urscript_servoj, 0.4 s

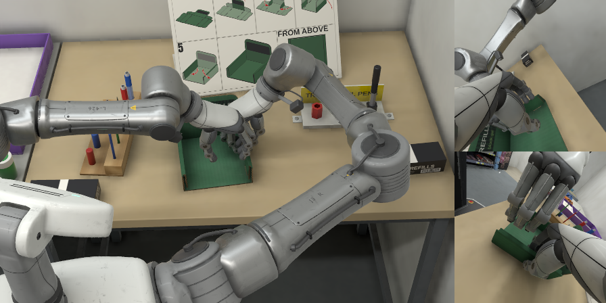R joints 55 86 -59 81 -49 77 96, 553 -428 25, 0 -2 -100, 9 100 -2, 4, tips 17 41 133, 25 61 135, 6 62 134, -11 61 131. L joints 106 5 -76 83 92 -45 9, 481 -372 84, 6 -7 -100, 5 100 -7, 45, tips 14 -20 134, 25 -82 135, 7 -82 136, -12 -82 132. Torso joints 561. Base. Camera -530 -152 1107, 70 -15 -70, -24 -97 -3
servoj([0.9536, 1.5073, -1.0313, 1.4154, -0.8499, 1.3430, 1.6723]) # right
rq_move(244) # right
set_thumb([0.017, 0.041, 0.133]) # right
set_index([0.025, 0.061, 0.135]) # right
set_middle([0.006, 0.062, 0.134]) # right
set_ring([-0.011, 0.061, 0.131]) # right
servoj([1.8434, 0.0892, -1.3259, 1.4569, 1.6027, -0.7784, 0.1585]) # left
rq_move(143) # left
set_thumb([0.014, -0.020, 0.134]) # left
set_index([0.025, -0.082, 0.135]) # left
set_middle([0.007, -0.082, 0.136]) # left
set_ring([-0.012, -0.082, 0.132]) # left
set_torso([0.561])
set_base([0.000, 0.000, 0.0000])

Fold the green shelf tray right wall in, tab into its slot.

servoj([0.9586, 1.4982, -1.0293, 1.4392, -0.8553, 1.3246, 1.6991]) # right
rq_move(255) # right
set_thumb([0.012, 0.052, 0.129]) # right
set_index([0.023, 0.055, 0.133]) # right
set_middle([0.006, 0.060, 0.133]) # right
set_ring([-0.011, 0.058, 0.129]) # right
servoj([1.8330, 0.0710, -1.3448, 1.4487, 1.5639, -0.7519, 0.1852]) # left
set_thumb([0.013, -0.020, 0.134]) # left
set_middle([0.006, -0.082, 0.136]) # left
set_base([0.000, 0.000, 0.0004])
